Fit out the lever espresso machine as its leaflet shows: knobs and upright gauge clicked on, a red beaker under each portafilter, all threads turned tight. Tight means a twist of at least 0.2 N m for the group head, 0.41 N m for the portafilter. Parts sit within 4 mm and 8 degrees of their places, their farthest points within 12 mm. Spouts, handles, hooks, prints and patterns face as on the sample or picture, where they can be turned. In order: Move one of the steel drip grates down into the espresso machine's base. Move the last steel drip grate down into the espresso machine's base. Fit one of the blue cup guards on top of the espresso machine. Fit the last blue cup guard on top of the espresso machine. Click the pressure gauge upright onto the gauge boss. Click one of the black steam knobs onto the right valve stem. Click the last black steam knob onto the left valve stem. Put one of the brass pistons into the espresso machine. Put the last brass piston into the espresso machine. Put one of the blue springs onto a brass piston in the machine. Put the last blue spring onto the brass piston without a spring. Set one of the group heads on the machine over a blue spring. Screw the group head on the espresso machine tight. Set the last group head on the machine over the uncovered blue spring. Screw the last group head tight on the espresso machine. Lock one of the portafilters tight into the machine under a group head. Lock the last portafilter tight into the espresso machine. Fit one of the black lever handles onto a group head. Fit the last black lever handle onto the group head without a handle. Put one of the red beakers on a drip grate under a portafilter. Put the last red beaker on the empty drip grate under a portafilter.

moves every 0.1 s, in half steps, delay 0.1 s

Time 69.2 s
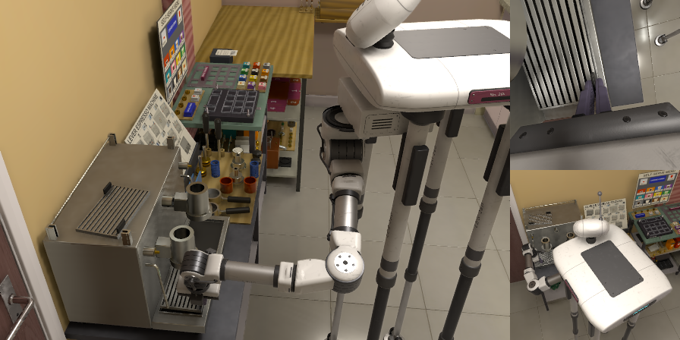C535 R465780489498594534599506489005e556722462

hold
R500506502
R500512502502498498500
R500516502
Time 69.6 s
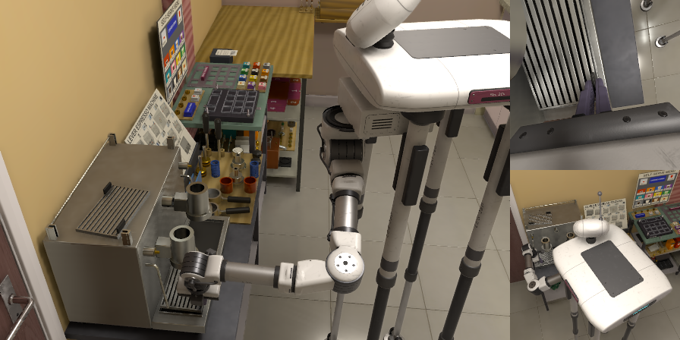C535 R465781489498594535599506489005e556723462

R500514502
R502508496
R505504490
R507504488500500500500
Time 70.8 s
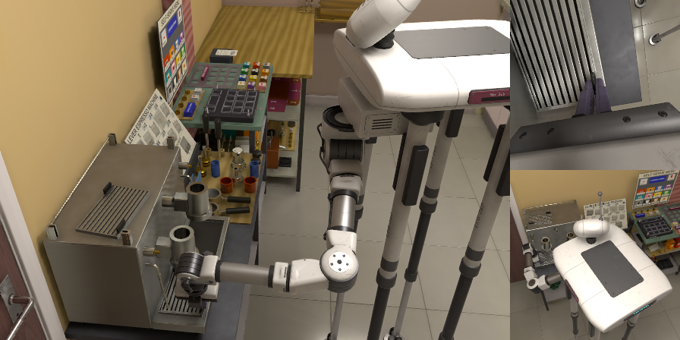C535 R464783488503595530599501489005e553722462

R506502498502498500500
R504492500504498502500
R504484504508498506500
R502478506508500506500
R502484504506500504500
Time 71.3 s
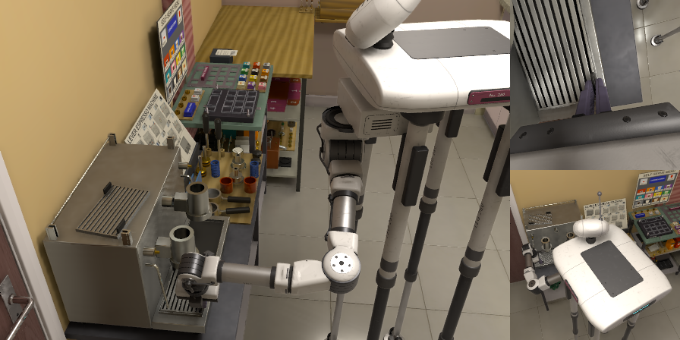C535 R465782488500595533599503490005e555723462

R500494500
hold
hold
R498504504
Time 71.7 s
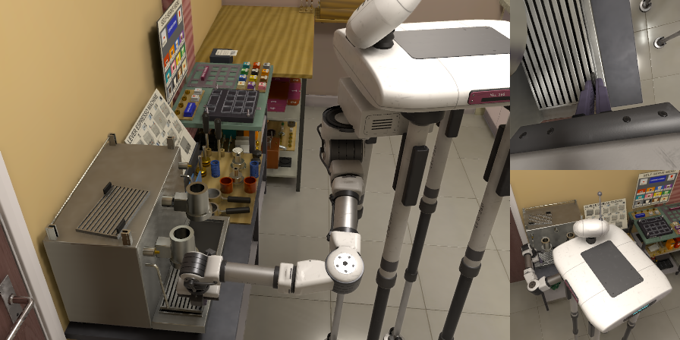C535 R465780488499594535599505490005e556723462

R498512506
R496514506502502502500
R496512504
R502508496
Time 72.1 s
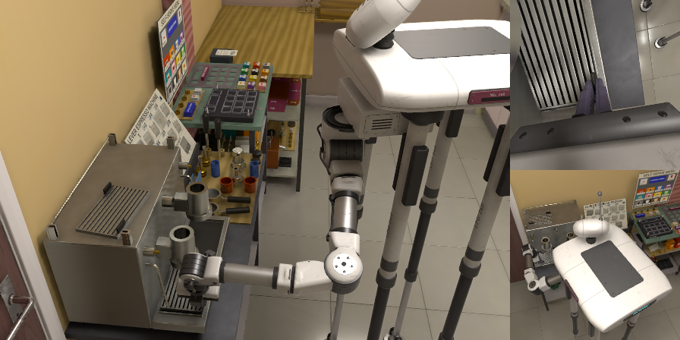C535 R464782489498594535599506489005e556724463

R505504488
R509504485
R509504487
R507506490496500496500
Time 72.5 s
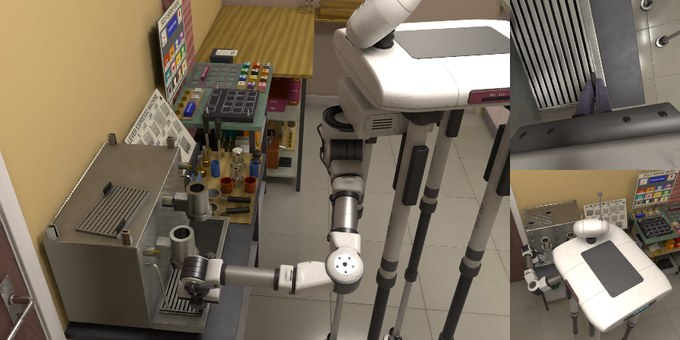C535 R465783488498594535599507489005e556724463

R506510494493500492500
R506512494491500489500
R506512494493500490500
R506512494497500492500
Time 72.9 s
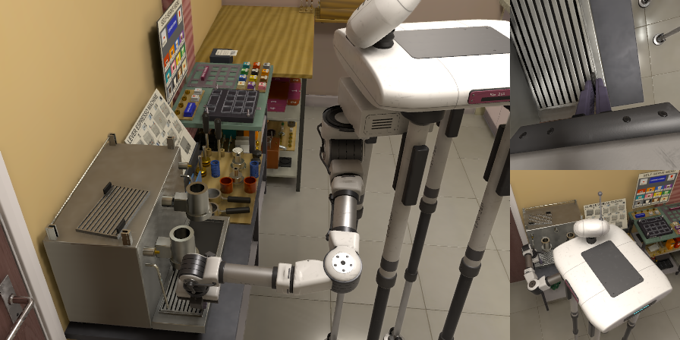C535 R465783488500595531599504489005e555722462

hold
R506512494498500496500
hold
R506510494
R504502496502500500500
R504492500506500504500
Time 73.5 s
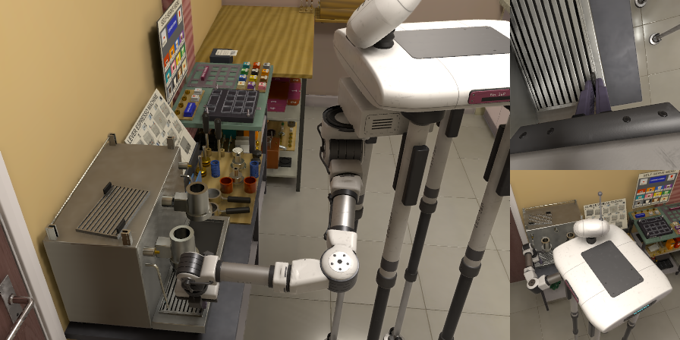C535 R464783488502595530599501489005e553722462

R502484504508500506500
R500478506508500506500
R498486504506500504500
hold
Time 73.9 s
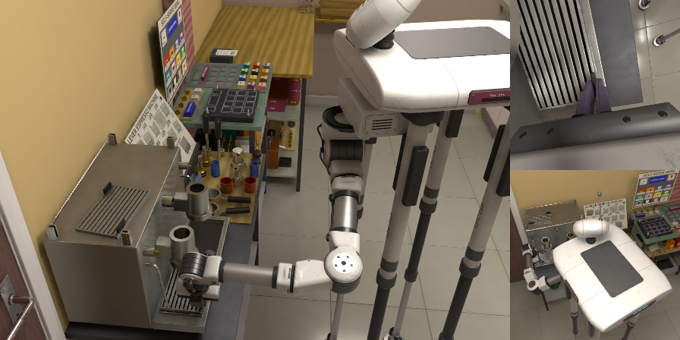C535 R465780488499594534599505489005e556722462

hold
R500498500
hold
R500504502500498502500
R500510502
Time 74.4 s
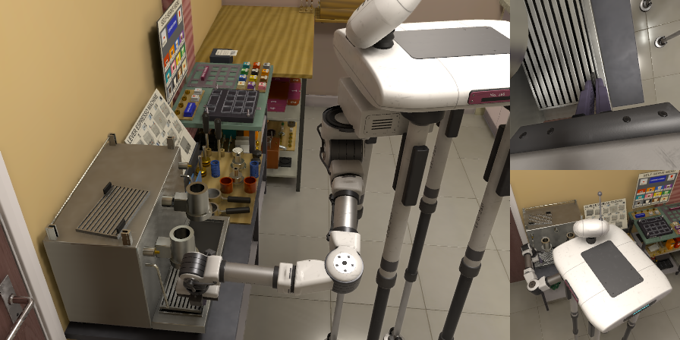C535 R464780489498594535599506489005e556722462

R502510496
R505504488
R505504492498500498500
R502504498494500494500
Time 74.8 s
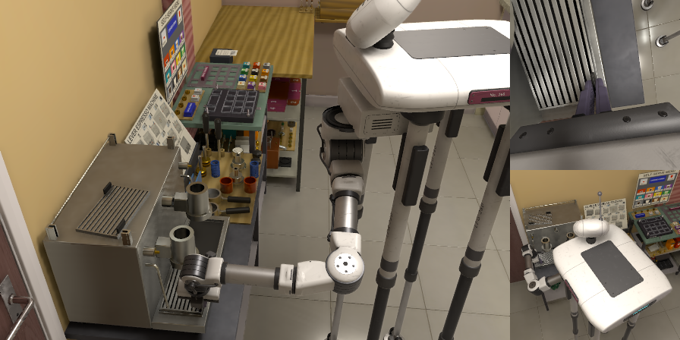C535 R465782488497594535599507490005e557723462

R502506500491498489500
R502504500493498490500
R502502498496500494500
R502502498
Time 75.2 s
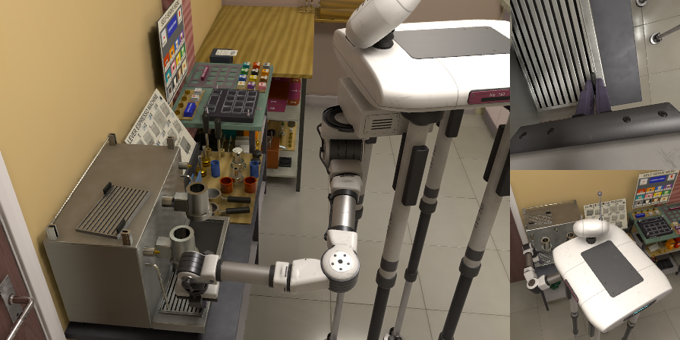C535 R464783488502595530599501489005e553721462

hold
hold
R502502500498498498513
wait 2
R502502498
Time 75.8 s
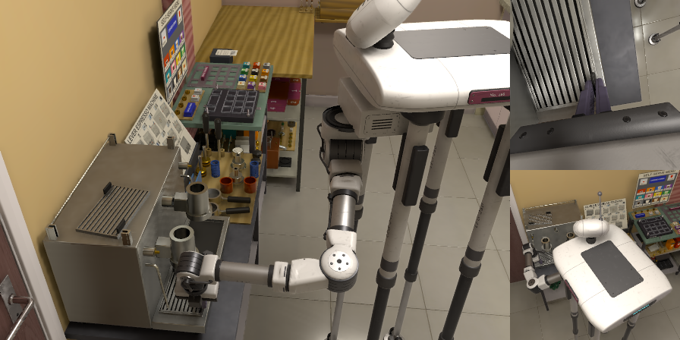C535 R465783488503595530599500489006e553721462

hold
hold
R500488500
R500464500
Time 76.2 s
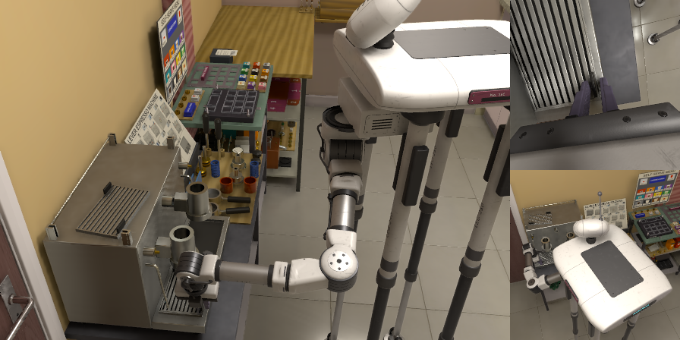C535 R465783488503596529599499490018e553721462

R500436498498504500506e497474492
R496414496498510500500e491462489
R490400493498512502500e483452489
R482392493498510502500
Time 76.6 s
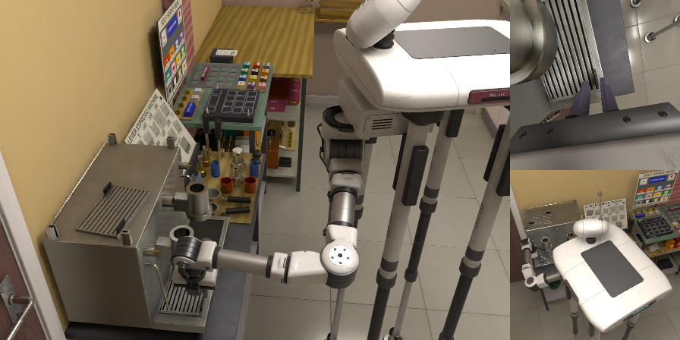C535 R464768487505596528599500485018e552716460

R476390492498508500500
R472390494
R468390494500504500500e464424498
R466392496e460410501
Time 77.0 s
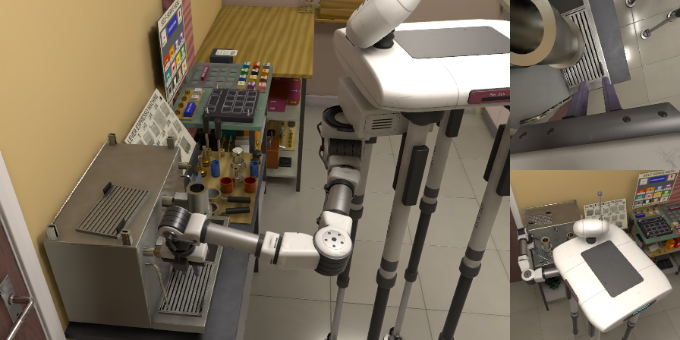C535 R459745486505596526598500481024e546703458

R462394498500504500500e457414507
R458396499e455410515
R450398499500502500500e450416523
R444402500e442418532
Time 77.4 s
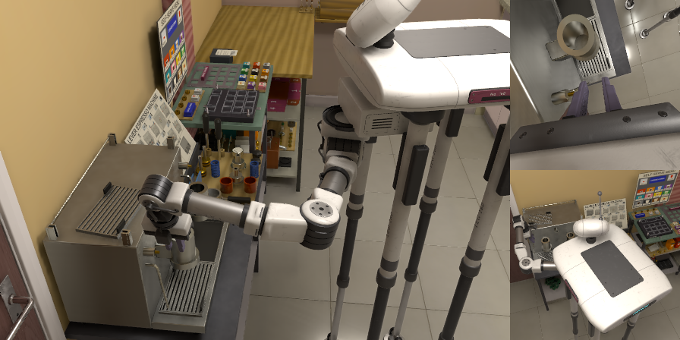C535 R451722485506596526598500478024e537684460

R434408504500502502500e433420542
R425416507
R417430511498502500500
R409444514498502500500
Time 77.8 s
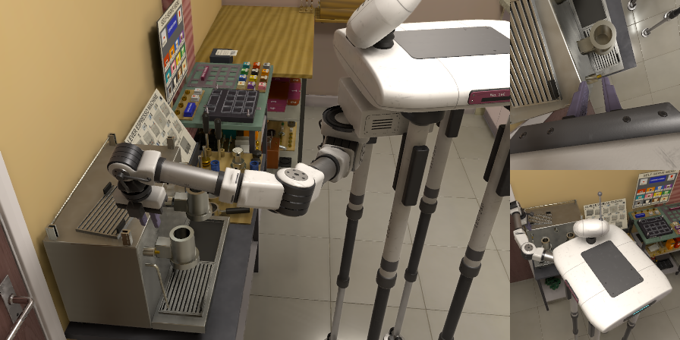C535 R436703486506596526597500477024e523668469

R413464514500502500500
R427488513
R451510511
R474526506
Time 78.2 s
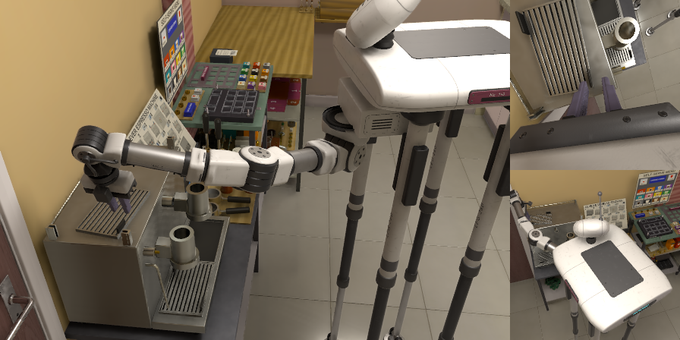C535 R419696490507596526597500476024e503664485

R490526503
R498516500
hold
hold
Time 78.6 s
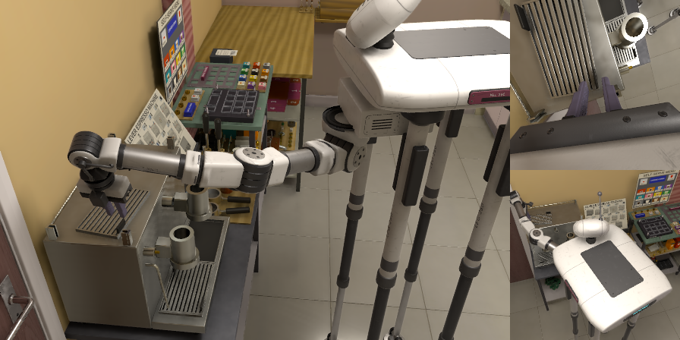C535 R417700490507596526597500476024e500666488

hold
R500516502500502500500
R500534504498504502500
R500542502
R500540502500502500500
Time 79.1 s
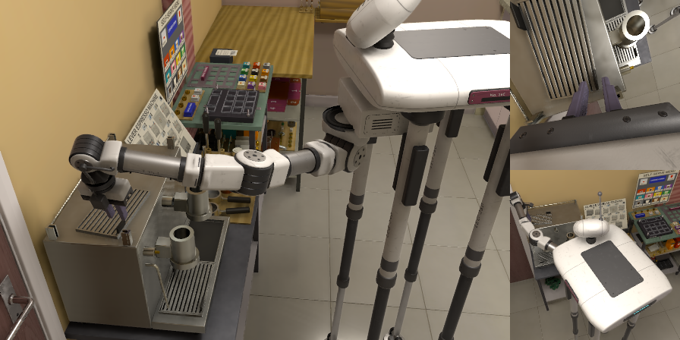C535 R417704491506597525597500475024e501668486

R500536500
R500530500
R500516500
hold
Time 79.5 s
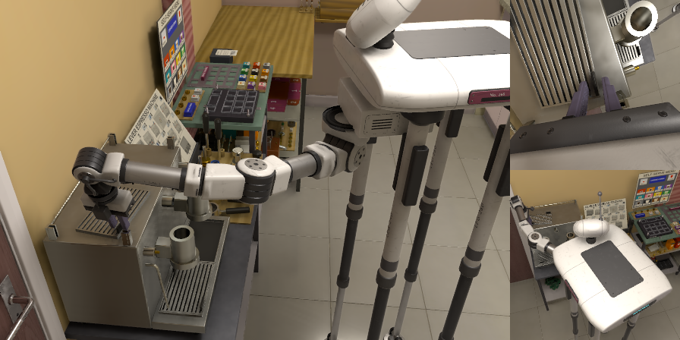C535 R417711491507597525597500474024e502672484

hold
R500500500500500500476
hold
hold
hold
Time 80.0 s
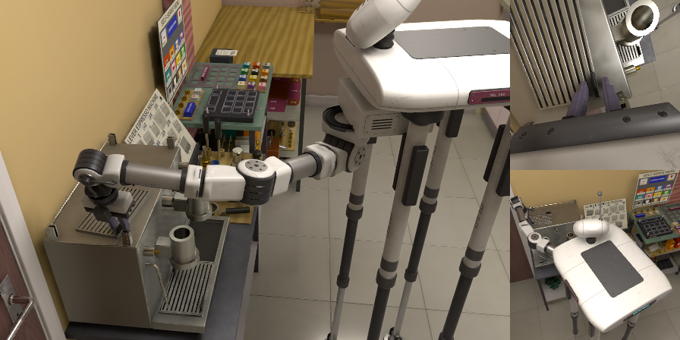C535 R417712491507597525596500474017e502672484

hold
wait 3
R504488502
R514476507
R533472514
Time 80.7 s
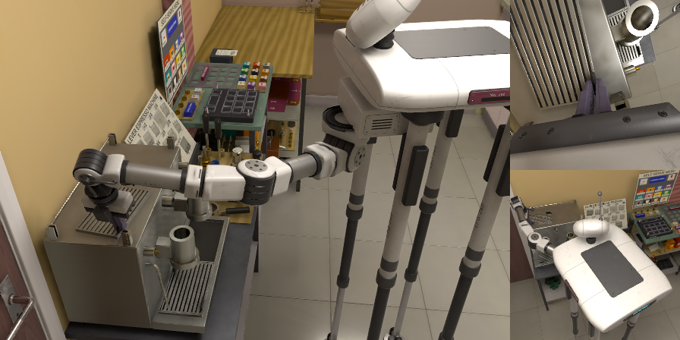C535 R417712491507597525597500474005e502672484

R549476517502500502500
R549486515
R537492514
R519496509
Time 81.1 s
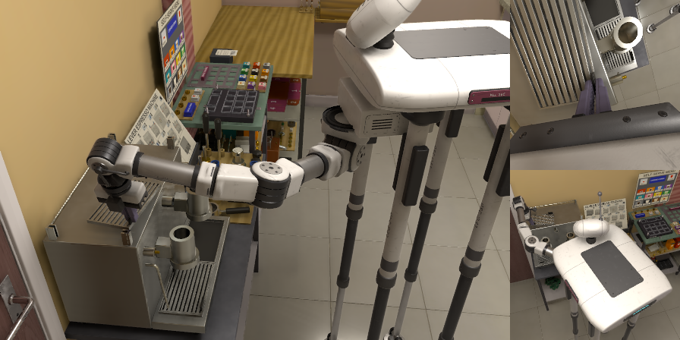C535 R426707494506597524597501474005e511669476

hold
R502498500
hold
R504498502
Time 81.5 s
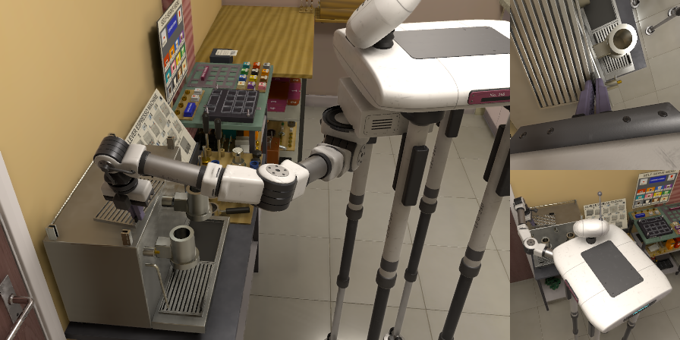C535 R429707495506597524597500474005e513669475

R521498509502498500500
R545496517
R571496525502498502500
R588498530
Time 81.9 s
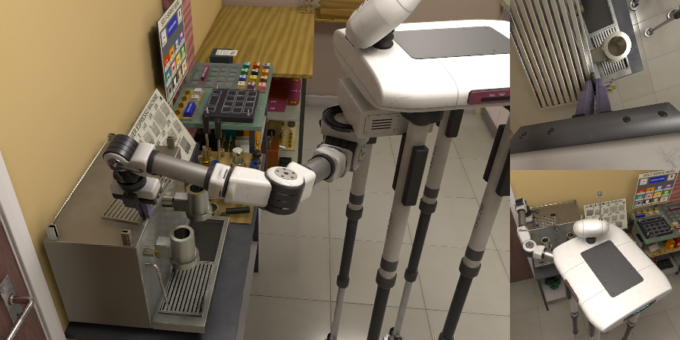C535 R435707498506597525597500475005e518669472

R600502534504498500500e587496459
R604508537504498500500
R604514535
R602520535
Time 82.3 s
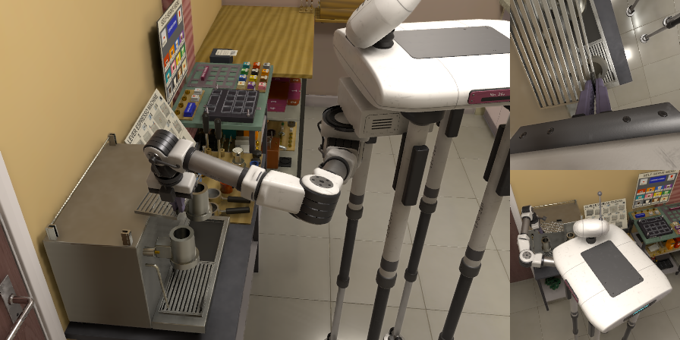C535 R456708505504597525597502476005e536669463

R598530532502498500500
R596538528
R593550526
R585562521
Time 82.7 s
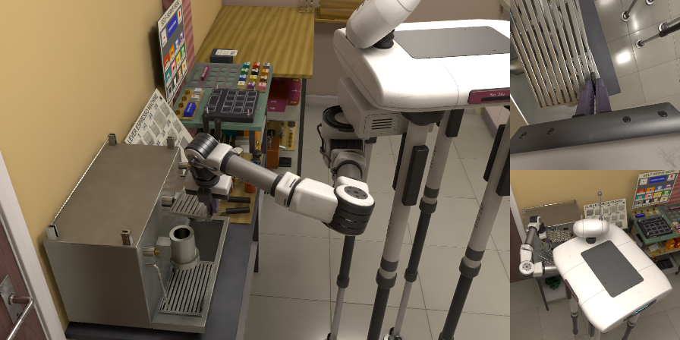C535 R477715511504597525597502477005e554672458

R575576517
R565584514
R553592513e548544499
R539598513
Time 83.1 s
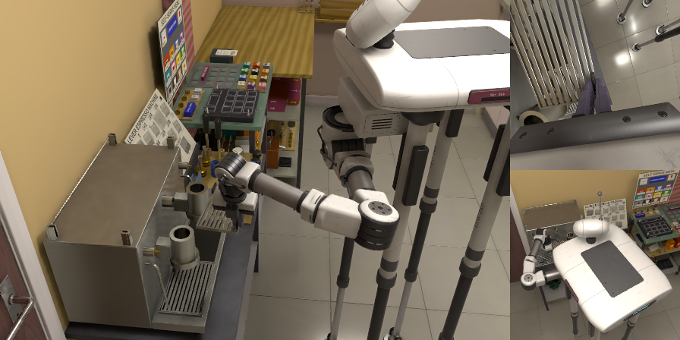C535 R493732514504597526597502477005e568681456

R525602512
R511604515
R493600522502498502500
R476592529
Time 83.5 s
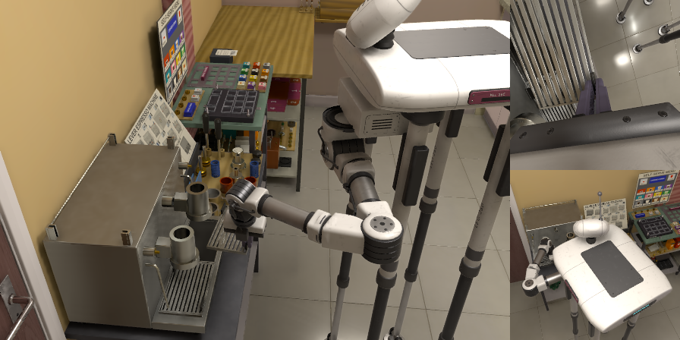C535 R497755517504597526597502477005e573691456

R457578539504496502500
R441564550506494502500
R428550558506492504500
R420538563504490506500
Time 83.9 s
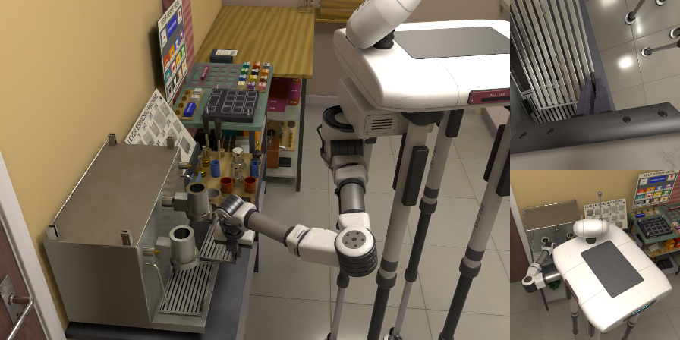C535 R487771526502596528598503481005e561701456

R422528559504490506500e414540523
R433522552504492504500e426538525
R452520535
R473518520504498502500
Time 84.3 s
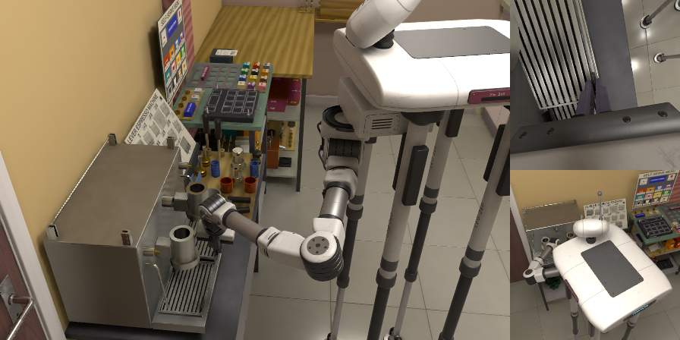C535 R472777538498596529599506487005e542710461

R490510507
R498502502
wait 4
R500498498
hold
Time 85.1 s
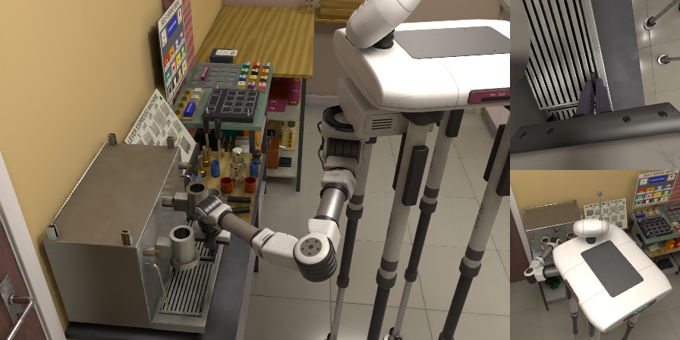C535 R470780540498595530599506488005e539712462

hold
hold
R500506504502498502500
R502514504
R504512498
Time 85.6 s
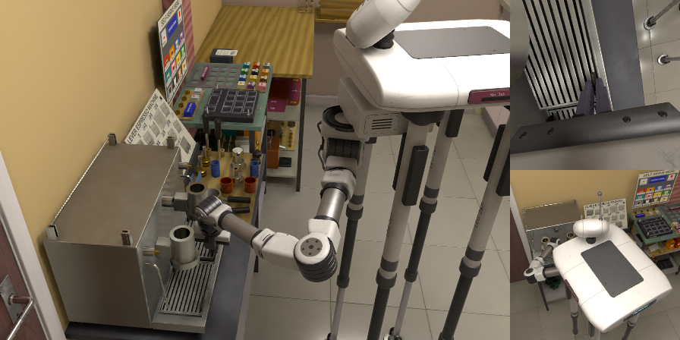C535 R470780540497595530599507488005e539712462

R505504490
R503502490498500496500
R500504498494500494500
R500506500491500491500
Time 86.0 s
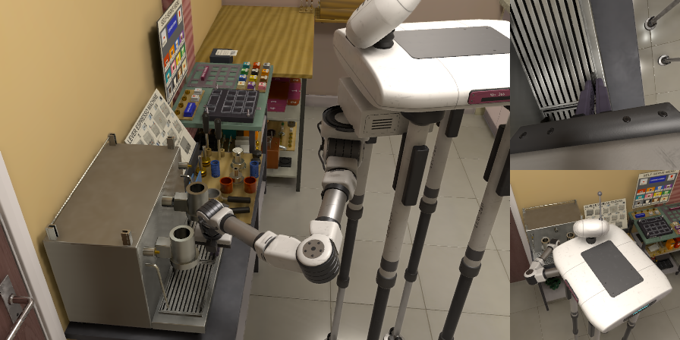C535 R471782539498595530599506489005e540713462

R500504500493500492500
hold
hold
R500504500496500498513
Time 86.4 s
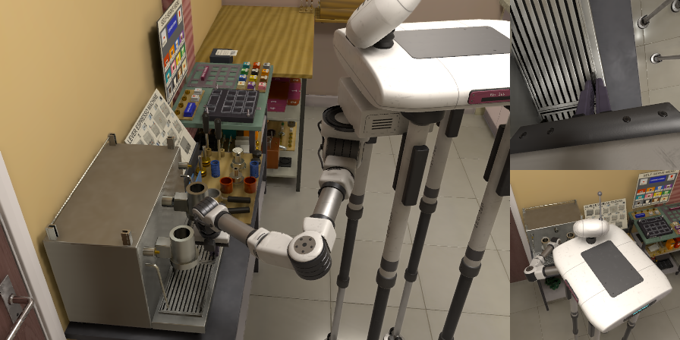C535 R471783539503596526599500489005e535712463

hold
hold
hold
hold
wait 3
